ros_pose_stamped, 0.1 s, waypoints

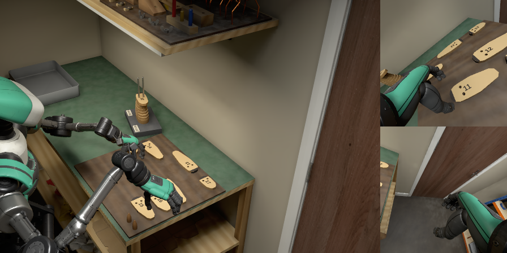R 524 -363 277, 1 0 -100, 98 -21 1, 61, tips 15 9 124, 21 85 126, 4 85 125, -12 86 122, -28 88 109. L 506 151 74, 4 -4 -100, -94 -34 -3, 71, tips 15 -4 125, 24 -90 125, 7 -90 126, -10 -40 66, -21 -39 59. Base. Camera 316 -1337 1248, 24 80 -56, 96 -26 3
right_pose: {position: {x: 0.5239, y: -0.3627, z: 0.2774}, orientation: {x: 0.779, y: 0.627, z: 0.005, w: 0.003}}
right_gripper: {position: 0.0614}
right_thumb: {thumb_x: 0.0151, thumb_y: 0.0085, thumb_z: 0.1244}
right_index: {index_x: 0.0209, index_y: 0.0847, index_z: 0.1258}
right_middle: {middle_x: 0.0041, middle_y: 0.0851, middle_z: 0.1254}
right_ring: {ring_x: -0.0124, ring_y: 0.0863, ring_z: 0.1217}
right_little: {little_x: -0.0275, little_y: 0.0879, little_z: 0.1091}
left_pose: {position: {x: 0.5061, y: 0.1508, z: 0.0739}, orientation: {x: 0.819, y: -0.573, z: 0.029, w: 0.004}}
left_gripper: {position: 0.0711}
left_thumb: {thumb_x: 0.0149, thumb_y: -0.0036, thumb_z: 0.1245}
left_index: {index_x: 0.0239, index_y: -0.0895, index_z: 0.1253}
left_middle: {middle_x: 0.0066, middle_y: -0.0899, middle_z: 0.1256}
left_ring: {ring_x: -0.0099, ring_y: -0.0402, ring_z: 0.0659}
left_little: {little_x: -0.0215, little_y: -0.0393, little_z: 0.0594}
base: {forward: 0.0000, left: 0.0000, turn_left: 0.000}

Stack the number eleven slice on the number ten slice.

right_pose: {position: {x: 0.5242, y: -0.3629, z: 0.2770}, orientation: {x: 0.777, y: 0.629, z: 0.004, w: 0.000}}
right_gripper: {position: 0.0612}
right_thumb: {thumb_x: 0.0147, thumb_y: 0.0078, thumb_z: 0.1242}
right_index: {index_x: 0.0209, index_y: 0.0849, index_z: 0.1258}
right_middle: {middle_x: 0.0041, middle_y: 0.0853, middle_z: 0.1254}
right_ring: {ring_x: -0.0124, ring_y: 0.0861, ring_z: 0.1217}
right_little: {little_x: -0.0276, little_y: 0.0882, little_z: 0.1094}
left_pose: {position: {x: 0.5079, y: 0.1357, z: 0.0603}, orientation: {x: 0.822, y: -0.569, z: 0.029, w: 0.004}}
left_gripper: {position: 0.0707}
left_thumb: {thumb_x: 0.0149, thumb_y: -0.0037, thumb_z: 0.1245}
left_index: {index_x: 0.0238, index_y: -0.0897, index_z: 0.1253}
left_middle: {middle_x: 0.0066, middle_y: -0.0900, middle_z: 0.1256}
left_ring: {ring_x: -0.0099, ring_y: -0.0399, ring_z: 0.0662}
left_little: {little_x: -0.0210, little_y: -0.0396, little_z: 0.0586}
base: {forward: -0.0001, left: 0.0003, turn_left: 0.000}
